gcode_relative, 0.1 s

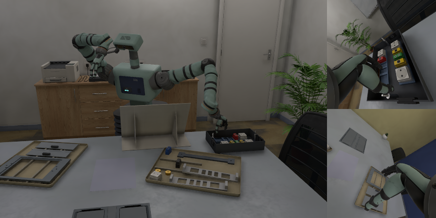R 486 4 449, 0 0 -100, 100 0 0, 81, tips 13 -10 103, 18 89 104, 3 90 105. L 220 650 115, 0 0 -100, 85 -53 -1, 35, tips 13 -6 104, 13 -72 105, 6 -37 62. Base. Camera 1738 913 742, -88 -37 -31, -38 92 0

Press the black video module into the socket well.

T2 G91 G1 X14.7 Y-7.8 Z0.1 A-0.3 B-0.1 C-6.9 S35.6
